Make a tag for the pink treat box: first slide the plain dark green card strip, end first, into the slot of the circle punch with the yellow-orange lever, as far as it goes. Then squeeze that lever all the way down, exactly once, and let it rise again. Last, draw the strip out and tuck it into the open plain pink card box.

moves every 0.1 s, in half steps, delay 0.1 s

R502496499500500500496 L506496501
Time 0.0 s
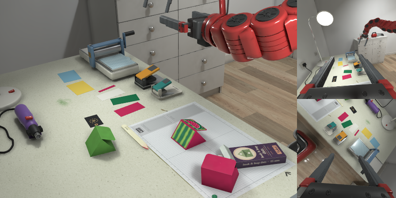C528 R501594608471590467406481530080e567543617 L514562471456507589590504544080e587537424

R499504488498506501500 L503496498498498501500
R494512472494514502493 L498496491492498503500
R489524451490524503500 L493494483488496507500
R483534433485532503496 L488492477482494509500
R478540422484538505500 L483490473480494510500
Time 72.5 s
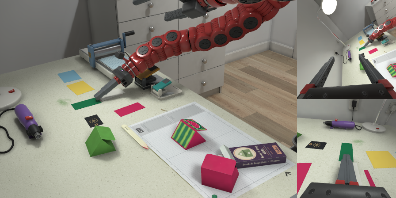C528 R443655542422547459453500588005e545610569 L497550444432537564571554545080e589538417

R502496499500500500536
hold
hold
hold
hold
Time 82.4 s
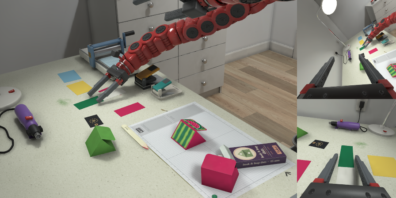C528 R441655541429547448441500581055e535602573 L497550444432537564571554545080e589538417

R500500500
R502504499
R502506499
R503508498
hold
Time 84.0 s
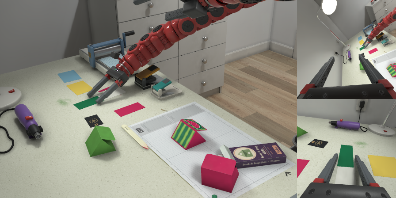C528 R440656541429547447440500580055e531598575 L498550444432536564571554545080e589538417

hold
R504502499500502500497
hold
R504502499500500500497
R506502498502500499500
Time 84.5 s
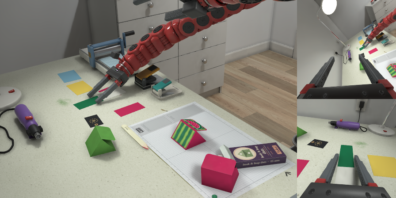C528 R440656541429546447441500581050e532599575 L498550444432537564571554545080e589538417

R504502499
hold
hold
hold
R504500499500500500500e488482507
R504498499e479466515
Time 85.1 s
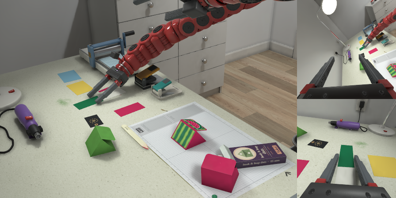C528 R440656541429547447441500580050e532599574 L498550444432537564571554545080e589538417

R506496501e480466517
R507496502502500499500e488478511
hold
hold
hold
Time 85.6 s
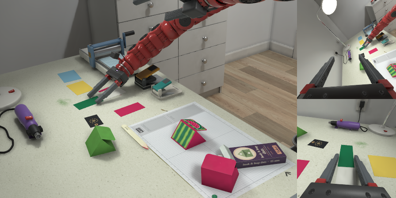C528 R440656541429547448441500581050e529594577 L498550444432537564571554545080e589538417

R503496500
hold
hold
hold
hold
hold
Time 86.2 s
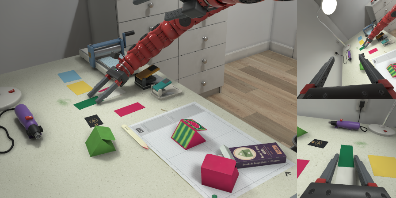C528 R440656541429547448441500580050e529594577 L497550444432537564571554545080e589538417

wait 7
R504494499
hold
hold
hold
hold
hold
hold
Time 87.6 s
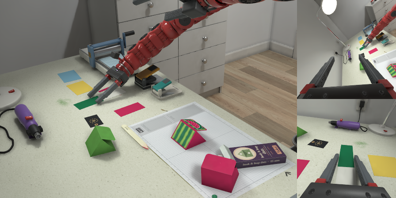C528 R440656541429547448441500581050e529593577 L497550444432537564571554545080e589538417

R504492499
hold
R504492499
hold
R504494499500500500497
